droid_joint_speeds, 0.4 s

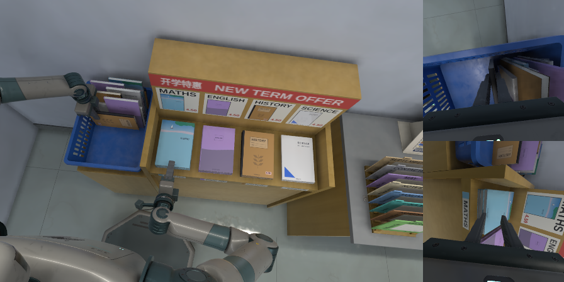R joints 18 34 -85 127 147 84 -7, 428 -83 198, 81 11 -57, 58 2 82, 40. L joints 67 41 -105 79 76 -58 -38, 612 318 117, 0 0 -100, 99 12 0, 15. Torso joints 869. Base. Camera 194 -207 1248, 35 -1 -94, 21 -97 9

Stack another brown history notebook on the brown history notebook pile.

[-0.19, 0.01, -0.08, 0.02, -0.58, 0.02, 0.31, 0.69, 0.00, 0.00, 0.00, 0.00, 0.00, 0.00, 0.00, 1.00, 0.001, 0.000, 0.000, 0.000]
